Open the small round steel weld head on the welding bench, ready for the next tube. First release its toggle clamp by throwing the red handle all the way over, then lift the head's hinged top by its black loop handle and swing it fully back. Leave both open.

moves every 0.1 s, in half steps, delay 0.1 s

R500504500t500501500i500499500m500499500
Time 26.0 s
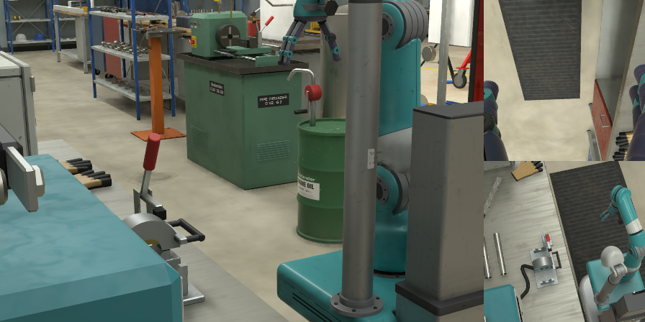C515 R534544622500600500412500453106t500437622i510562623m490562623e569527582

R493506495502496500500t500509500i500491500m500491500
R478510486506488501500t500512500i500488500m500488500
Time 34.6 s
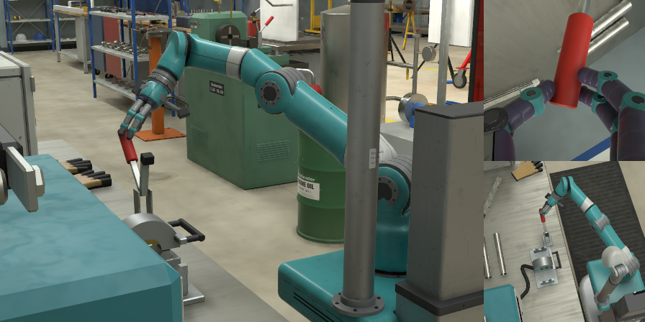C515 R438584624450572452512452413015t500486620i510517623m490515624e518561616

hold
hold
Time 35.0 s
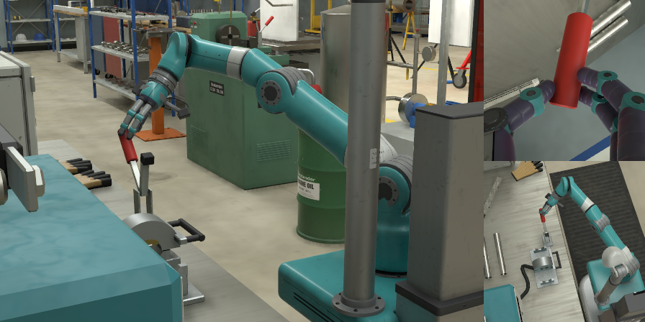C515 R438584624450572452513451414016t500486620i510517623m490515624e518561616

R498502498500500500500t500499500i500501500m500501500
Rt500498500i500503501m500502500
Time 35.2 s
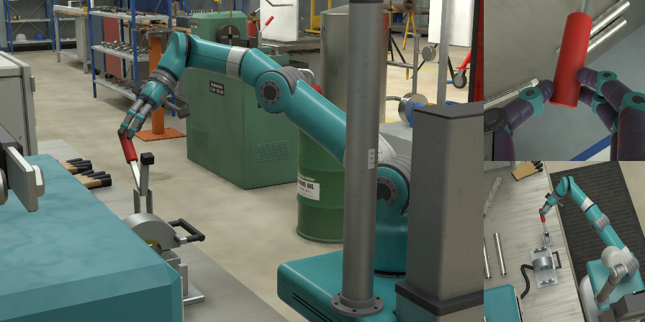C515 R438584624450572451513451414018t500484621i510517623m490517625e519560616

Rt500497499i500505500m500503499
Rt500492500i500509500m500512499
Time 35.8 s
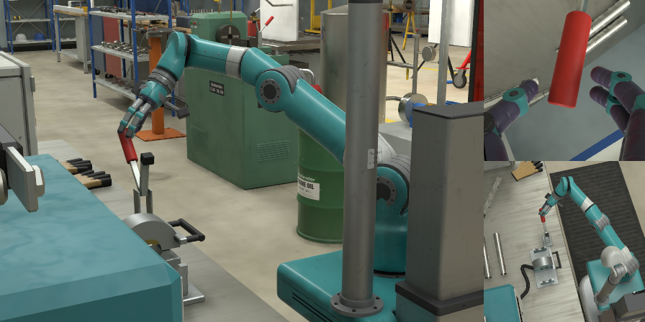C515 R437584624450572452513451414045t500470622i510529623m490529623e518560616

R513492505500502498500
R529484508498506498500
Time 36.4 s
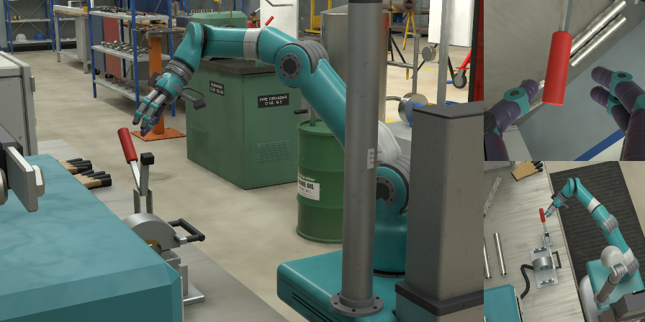C515 R450579620449574457496447415039t500473622i510526623m490527623e533542607

R579512422492532480500t500504500i500495500m500495500
R573520419492532478500t500504500i500495500m500495500
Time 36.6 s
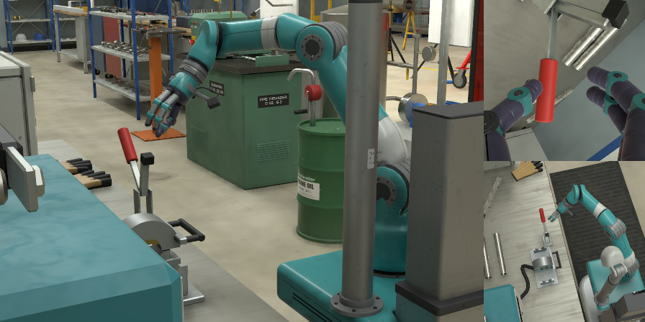C515 R456579614448575460486446417035t500475622i510524623m490525623e538537602

R567528418492532478500i500497499m500497499
R561536416492534480500t500512496i500490497m500490497
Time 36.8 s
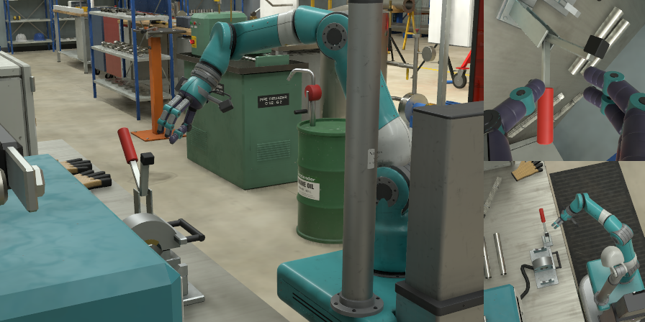C515 R465582604449578465470445422029t500478622i510521623m490521623e551530592

R558544416490532480500t500503499i500497499m500497499
R553550417490532480500t500509497i500492498m500492498
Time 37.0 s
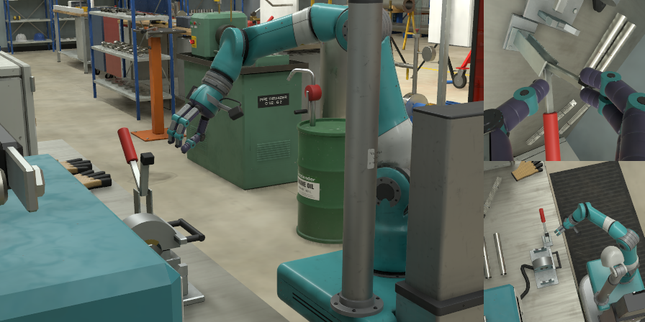C515 R471586595450580468457445428018t500484620i510516622m490517622e558528586

R545558419492532480500t500496502i500503501m500503501
R538564422492532480500i500504502m500504502
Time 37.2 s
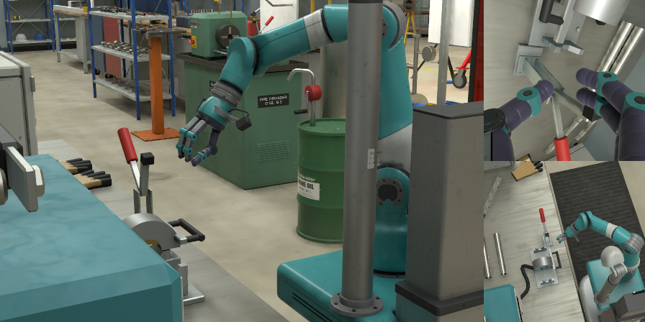C515 R476591587452583472446446436016t500485620i510515621m490515621e563527583

R527574428490532480500i500505502
R515580436490532480500m500502501
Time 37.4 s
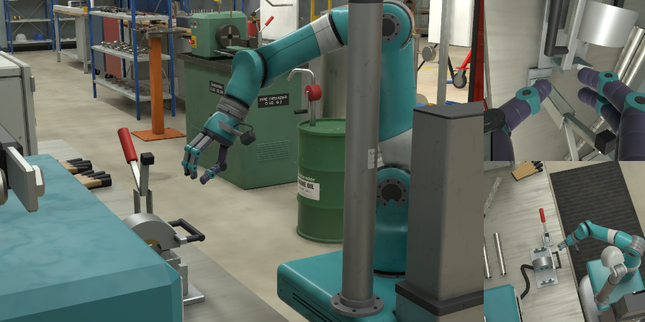C515 R479598579454585474435448444024t500481622i510519623m490519623e565527582

R500580449491530482500
R489572465494524487500
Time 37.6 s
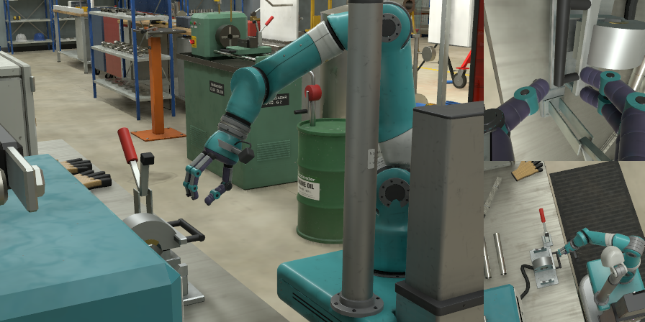C515 R480605575457587476428451451025t500480622i510519623m490520623e564527582

R484556480495514493500
R484542489
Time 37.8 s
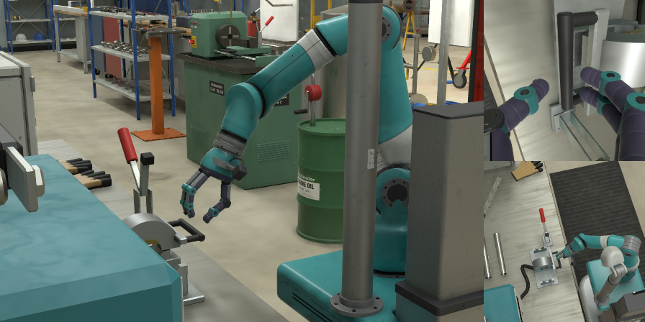C515 R478613571459588478422453458025t500480622i510520623m490520623e556528581

R485534493
R489528494500500500500
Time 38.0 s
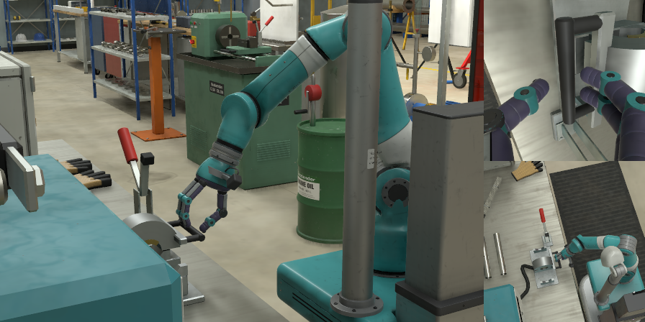C515 R476616570459588478422453459025t500480622i510520623m490520623e553529581

R493518496
hold
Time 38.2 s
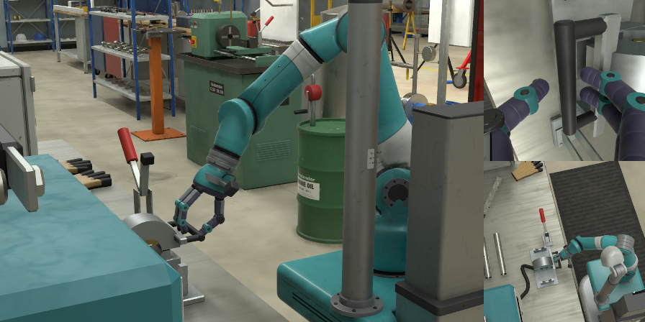C515 R475618570459588478422453459025t500480622i510520623m490520623e551529581

hold
R502502500
Rt500503500i500495500m500496500
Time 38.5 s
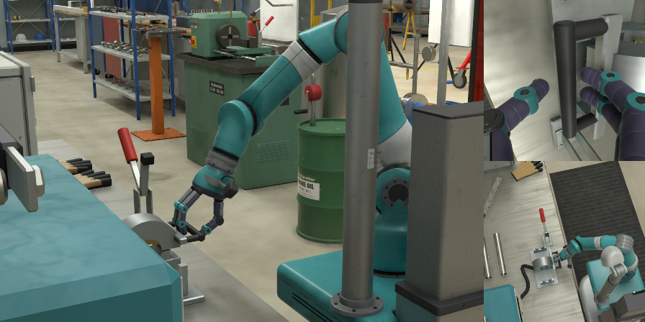C515 R475618570459588478422453459025t500480622i510520623m490520623e551529581

R500502500t500504500m500495500
R496502499t500504500i500494500m500495500
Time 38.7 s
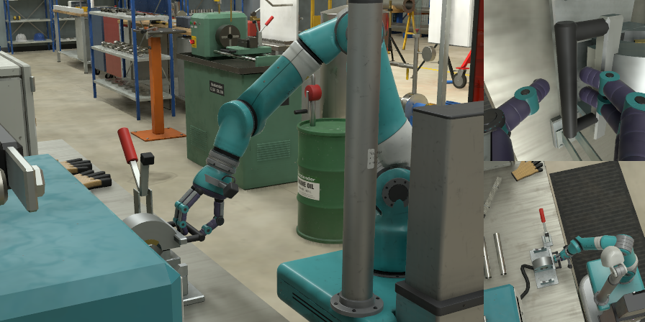C515 R475618570459588478422453459022t500481622i510518623m490518623e551529581

Rt500504500i500494500m500495500
R498504498t500504500i500494500m500495500
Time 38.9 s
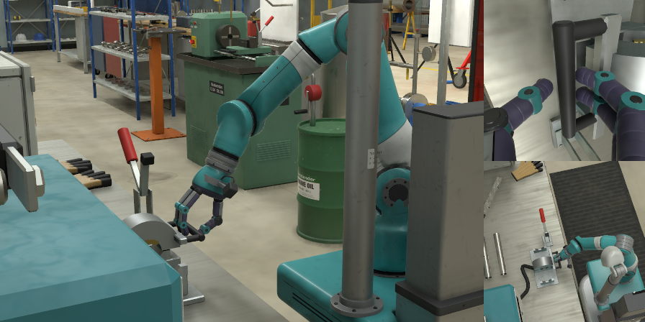C515 R475618570459588478422453459015t500484622i510514623m490514623e551529581

R498504498t500504501i500494500m500495500
Rt500504501i500494500m500495500
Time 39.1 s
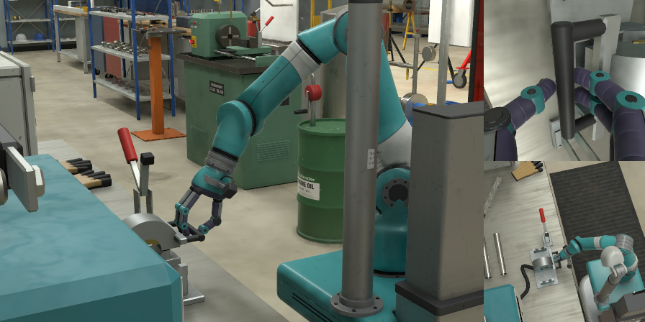C515 R475618569459588478422453459010t500487622i510510624m490511623e550529581

R496502499t500505500i500494500m500494500
R494498499t500506500i500494500m500494500
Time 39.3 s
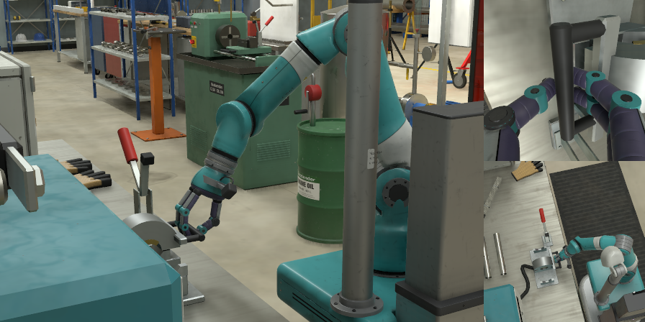C515 R474618569459588478422453459005t500489623i510508624m490509623e550529581

R491482496t500502499i500499499m500494499
R485462493t500509496i500494497m500495497
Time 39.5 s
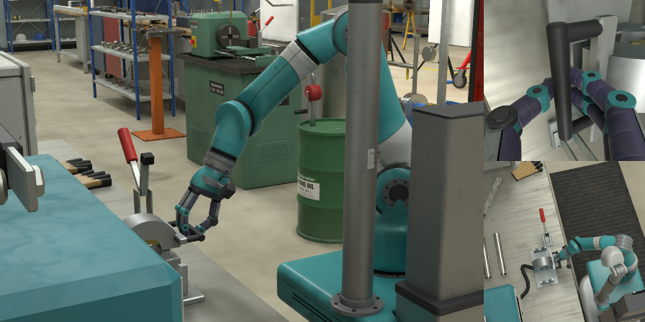C515 R474617569459588478422453459003t500488624i510505624m490506624e550529581

R476440487t500520490i500488494m500491495
R467426483t500527484i500484491m500488493
